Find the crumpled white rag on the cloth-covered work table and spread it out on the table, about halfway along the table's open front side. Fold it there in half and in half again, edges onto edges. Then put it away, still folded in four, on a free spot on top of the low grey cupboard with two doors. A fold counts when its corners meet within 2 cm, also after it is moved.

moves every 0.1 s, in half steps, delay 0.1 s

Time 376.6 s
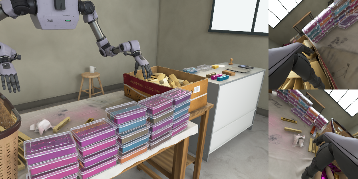C519 R334595530500600500563500422096t515488623i526605624m505606625r484606622l460602603e249525588 L513595605500600500437500578096t515512623i526395624m505394625r484394622l460398603e444563682

hold
R508496502 L488490491
R522490505 L471478476
R532486508 L458468464
R536484508 L454464462
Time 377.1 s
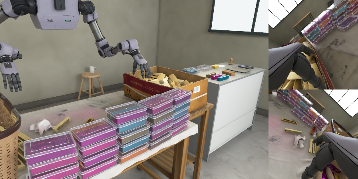C519 R337593531500600500563500422096t515488623i526605624m505606625r484606622l460602603e254534595 L507591601500600500437500578096t515512623i526395624m505394625r484394622l460398603e440565677

R536482508 L454464462
R536484508 L454464462
R526488505 L467474472
L487488487
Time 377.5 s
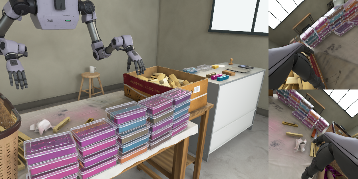C519 R344590532500600500563500422096t515488623i526605624m505606625r484606622l460602603e267549605 L499584594500600500437500578096t515512623i526395624m505394625r484394622l460398603e432568665

hold
hold
L500500500
hold
Lr501511501l501502501
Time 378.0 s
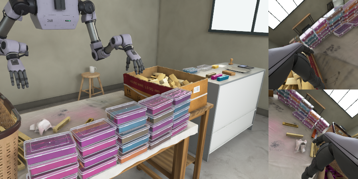C519 R344590533500600500563500422096t515488623i526605624m505606625r484606622l460602603e268549605 L498583593500600500437500578096t515512623i526395624m505394625r484394622l460398603e432568665

Lr504542494l505524507
Lr505564467l511553495
Lr504552447l512561468
Lr501525456l508541453
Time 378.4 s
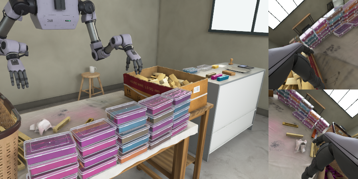C519 R344590533500600500563500422096t515488623i526605624m505606625r484606622l460602603e268549605 L498583593500600500437500578096t515512623i526395624m505394625r489456593l471450599e432568665

Lr500505477l502512464
Lr500501493l499499483
Lr500500495l500499494
Lr500499496l500500496
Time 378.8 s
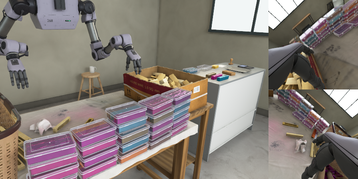C519 R344590533500600500563500422096t515488623i526605624m505606625r484606622l460602603e268549605 L498583593500600500437500578096t515512623i526395624m505394625r489461568l473462562e432568665

Rr501490501l500498501
Rr504458494l505476507
Rr505436467l511447495
Rr504447447l512439468
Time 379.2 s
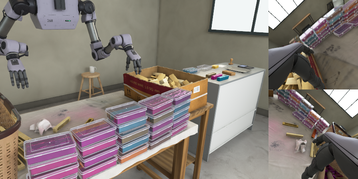C519 R344590533500600500563500422096t515488623i526605624m505606625r488565615l466577610e268549605 L498583593500600500437500578096t515512623i526395624m505394625r489460566l473462559e432568665

Rr501475456l508459453
Rr500496477l502488464
Rr500499493l499501484
Rr500500494l500501494
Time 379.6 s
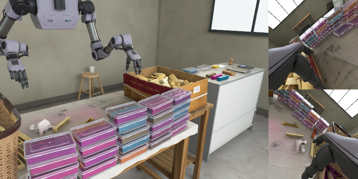C519 R344590533500600500563500422096t515488623i526605624m505606625r489539570l473538563e268549605 L498583593500600500437500578096t515512623i526395624m505394625r489460566l473462559e432568665

R492528496504508502500t500503501i500497501m500496500l500500496 L498492492484492495500t500497501i500503501m500504500
R478572491508518506500t500507501i499493501m500493500r500501498 L497480480459482488500t500493501i499507501m500507500
R484580497504532500500t500510501i499490501m500490500 L493472476443476485500t500490501i499510501m500510500
R507552512495546488500t500506501i500495500m500495500 L489468475438476489500t500489501i499511500m500511500
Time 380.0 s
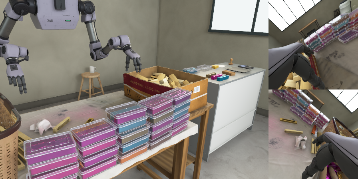C519 R342601532499600503552503415089t515494624i525598626m505600625r489540566l473538560e274553611 L498580589508597476430522568089t515506624i525402626m505400625r489460566l473462559e425569670

R535520512485550477500t500505500i500496500m500495500 L489468475436478493500t500489500i499510500m500511500
R554496499477548475500t500505501i500499500 L491470478438482495500t500489500i499510500m500511500
R550468469467536482500t500517501i500493501m500492500r500500498l500500498 L487474477438484497500t500489500i499510500m500511500
R535440438456520494500t500501500i500499500m500498500r500500499l500499500 L487476477438486499500t500489500i499510500m500511500
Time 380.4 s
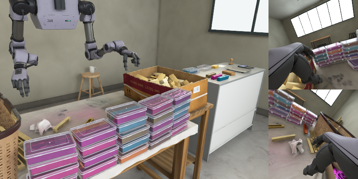C519 R351601530513598486521484404077t515502625i525594626m505594625r489540566l473538559e299559631 L496572583517577439423549541063t515492624i524415626m505414625r489460566l473462559e413570676

R522414423448508501500t500507500i500496500m500496500l500500499 L481482479436490503500t500489500i499511500m500512500
R522402427448502503500t500492499i500502499m500502500r500500501l500500501 L479488481438494505500t500490500i499511500m500512500
R527392441448498503500 L481494485438498507500t500491500i499511500m500512500
R530388453446494505500 L481500485437500509500t500491500i499511500m500511500
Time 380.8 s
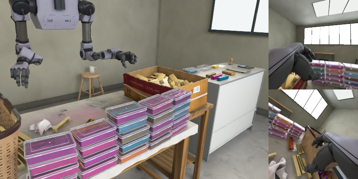C519 R356580514510587451519450416075t515502625i525593625m505593625r489540566l473537559e306563627 L492568578519544412420559512037t515480625i523428626m505429625r489460566l473462559e404570676

R533398474447490509500 L479504485448504503500t500490500i499506500
R536412492449486513500 L477508487460508494500t500490500i499507500m500505500
R542440508455478522500 L475508487483518477500t500497499i500504499m500503499
R543474516460470534500 L473506487506524456500t501486495i499511497m500509497r500500498l500500498
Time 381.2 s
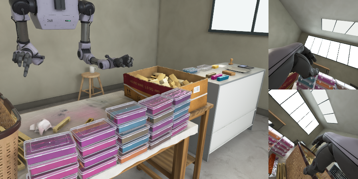C519 R363561510508565425533427440079t515500625i525594625m505593625r489540566l473537559e307563626 L487568575514517402423564500018t515470625i522437626m505437625r489460566l473462559e402570673

R549496519464458538500 L471508484523532441500t500499500i500502500m500502500r500499500l500500501
R553502515468446536500 L469510482531540436500t500496499i500502499m500501499r500500499l500500501
R550506509479446527500 L475512483529538443500t501488496i500506498m500504498r500500498l500500499
R538508502491456514500 L485510489522530461500t500502501i500498500m500498501r500500501l500500499
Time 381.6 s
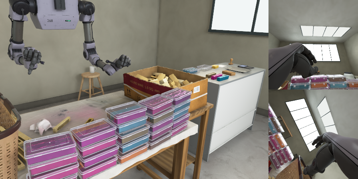C519 R375561513521551416566429474079t515500625i525594625m505593625r489540566l473537559e292562615 L480571571499532405459586529007t516463622i521442624m505441623r489460565l473462560e415570677

R530510498502466504500 L490508493515522473500t500498500i500501500m500501500r500500501
R528512497504470502500e471496440 L490508493513520477500t501493498i500503499m500504499r500500498l500500498
R528510497506472502500e464490428 L490506491513520479500t499505502i500497501m500498501r500500501l500500501
R532512494508468504500e468488418 L488508491517522475500t499507502r500500501
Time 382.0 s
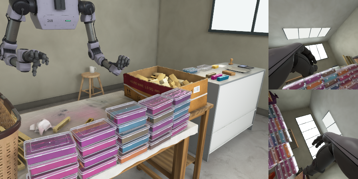C519 R382563513538553424572432488079t515500625i525594625m505593625r489540566l473537559e285561602 L477573570492542410481588543000t516458621i521444623m505444623r489460564l473462558e424569678

R539524482513458511500 L483518487526534465500
R545538472519450517500 L479526483534544456500
R542546462521454529500 L479532481540548454500
R534550460518464537500 L479536483542546460500
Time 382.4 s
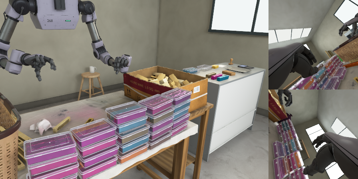C519 R391571508551566445581442506079t515500625i525594625m505593625r489540566l473537559e285559580 L473579567484565425520576562014t515468624i522439625m505439625r489460566l473462559e436566675

R522556457524474541500 L479540487546542466500
R520558455532486542500 L481542489550538469500
R516560453540496542500 L483542489551534473500
R516560455548506543500 L483542489553528477500
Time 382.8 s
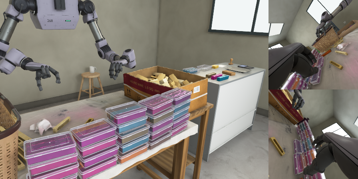C519 R395584500534588468594466506079t515500625i525594625m505593625r489540566l473537559e297559563 L468590566486589457553544572014t515468624i522439625m505439625r489460566l473462559e445564664

R512558457556514547500 L482542491557522481500
R508550462552516543500 L486536493553514487500
R505528478533510526500 L492518496532508492500
R500510496511504511500 L496506502
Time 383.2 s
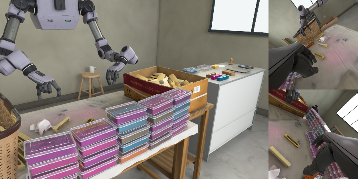C519 R396595493506600499599494490079t515500625i525594625m505593625r489540566l473537559e315557550 L466597565493599491565511575014t515468624i522439625m505439625r489460566l473462559e446562651

L498502506502500500500
hold
R502498498
hold
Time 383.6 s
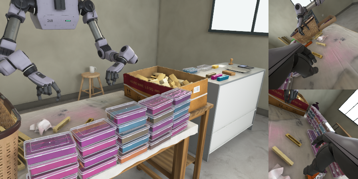C519 R396595493505600500599495490079t515500625i525594625m505593625r489540566l473537559e316557550 L466597566493599492565511575014t515468624i522439625m505439625r489460566l473462559e446562651

hold
B495500500
B483500500
B467500500
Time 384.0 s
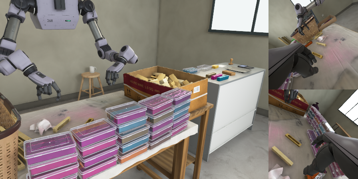C519 R395594494505600499599495490079t515500625i525594625m505593625r489540566l473537559e314557552 L465597567493599492565511575014t515468624i522439625m505439625r489460566l473462559e444562653

B454500500
B446500500
B445500500
B450500500
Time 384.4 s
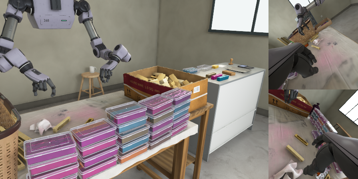C519 R381595512505600500599495490079t515500625i525594625m505593625r489540566l473537559e301557569 L450597585493599492565511575014t515468624i522439625m505439625r489460566l473462559e431562670

B460500500
B474500500
hold
hold
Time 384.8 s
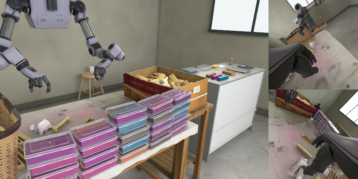C519 R372595522505600499599495490079t515500625i525594625m505593625r489540566l473537559e293557579 L442598595493599492565511575014t515468624i522439625m505439625r489460566l473462559e423562680

hold
hold
hold
hold
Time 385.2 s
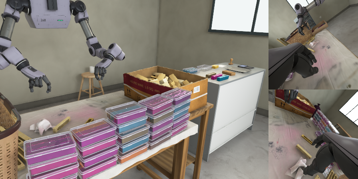C519 R373595521505600499599495490079t515500625i525594625m505593625r489540566l473537559e293557578 L443597594493599492565511575014t515468624i522439625m505439625r489460566l473462559e423562679

hold
R500502500 L500502500
R500512500e500510500 L500512500e500510500
R500526500e500526500 L500526500e500526500
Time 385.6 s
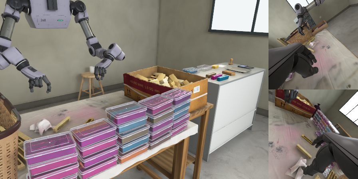C519 R373596521505600499599495490079t515500625i525594625m505593625r489540566l473537559e293558578 L443598594493599492565511575014t515468624i522439625m505439625r489460566l473462559e423563679

R500540500e500540500 L500540500e500540500
R500550500e500544502 L500550500e498544500
R500550500e500544502 L500550500e498544500
R500546500e500544502 L500546500e498544500
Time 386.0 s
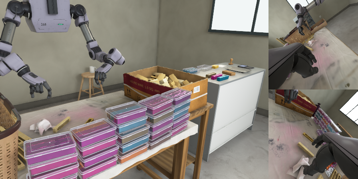C519 R373606521505600499599495490079t515500625i525594625m505593625r489540566l473537559e293566578 L443608594493599492565511575014t515468624i522439625m505439625r489460566l473462559e423571679

R500544500e500544500 L500544500e500544500
R500544500e500542500 L500544500e500542500
R500542500e500542500 L500540500e500542500
R500538500e498540500 L500536500e500540500
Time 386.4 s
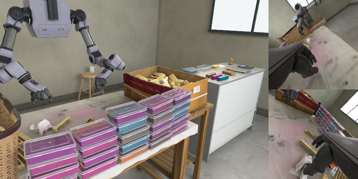C519 R373615521505600499599495490079t515500625i525594625m505593625r489540566l473537559e294576579 L443617594493599492565511575014t515468624i522439625m505439625r489460566l473462559e423580679

R500532500e498540498 L500532500e502540500
R500518500e498530498 L500520500e502532500
hold
hold
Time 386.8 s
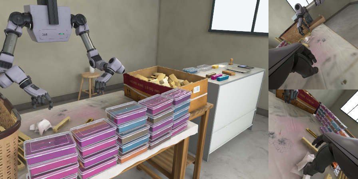C519 R373619521505600499599495490079t515500625i525594625m505593625r489540566l473537559e293582578 L443622594493599492565511575014t515468624i522439625m505439625r489460566l473462559e423587679

hold
hold
R500506500500502500500
R504526496500514502500
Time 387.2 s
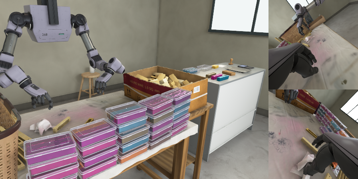C519 R373620521505600499599495489079t515500625i525594625m505593625r489540566l473537559e293582578 L443622594493599492565511575014t515468624i522439625m505439625r489460566l473462559e423586679

R508546494502526504500
R510556495502530504500
R510554495500528504500
R506552494500524502500
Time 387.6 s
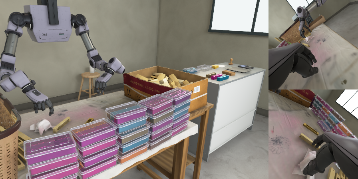C519 R375630519502600500595498470079t515500625i525594625m505593625r489540566l473537559e296584582 L443622594493599492565511575014t515468624i522439625m505439625r489460566l473462559e423587679

R506546496500516502500
R502544498500510502500
R502542498
R500540500
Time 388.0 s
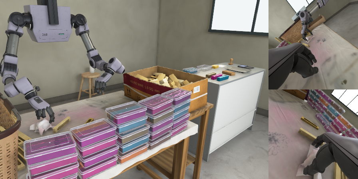C519 R376640519501600500593499462079t515500625i525594625m505593625r489540566l473537559e299585584 L443622594493599492565511575014t515468624i522439625m505439625r489460566l473462559e423587679

R500536500
R500522502
R498508508
R490508532500494500500t500501500m500502501
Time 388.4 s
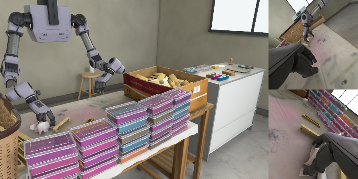C519 R376644519501600499593498462079t515499624i525594625m505593625r489540566l473537559e299586585 L443622593493599492565511575014t515468624i522439625m505439625r489460566l473462559e423586679

R485508555500486500500
R480508571502482500500
R480508571502482502500t501500500
R482508569502482502500
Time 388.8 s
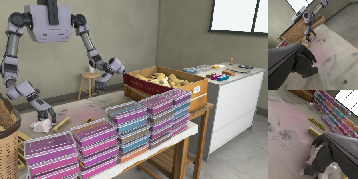C519 R373644531501600499596498472079t514500624i525594625m505595625r489540566l473537559e293589592 L443622593493599492565511575014t515468624i522439625m505439625r489460566l473462559e423586679

R486508569502482500500
R490508572502482500500t502500500m500498500
R496508572502482502500
R504508572502482502500m500498500
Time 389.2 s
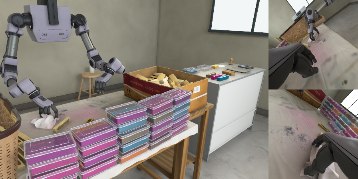C519 R372644544501600498599498485080t514499624i525594625m505595625r489540566l473537559e289591600 L443622593493599492565511575014t515468624i522439625m505439625r489460566l473462559e423586679

R510508571504482500500m500498500
R514508569504482500500
R516508569502482500500
R520506571502482500500m500500501
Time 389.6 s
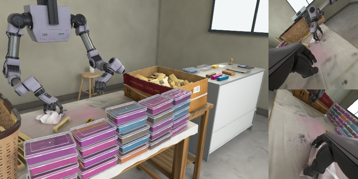C519 R375644557502600499600498497080t514498624i525594625m505593625r489540566l473537559e291593608 L443622593493599492565511575014t515468624i522439625m505439625r489460566l473462559e423586679

R520506571502482502500
R523508567502484502500t502503501m500501501
R525508565502484500500
R527508563502482500500m500502501
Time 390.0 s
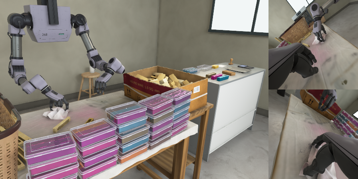C519 R381644570502600499600498509079t515498624i525594625m505592625r489540566l473537559e296595617 L443622593493599492565511575014t515468624i522439625m505439625r489460566l473462559e423586679

R531508566502482502500
R533508564502482502500t502504500m500503501
R533508564504482502500
R533508564502482502500t501504500
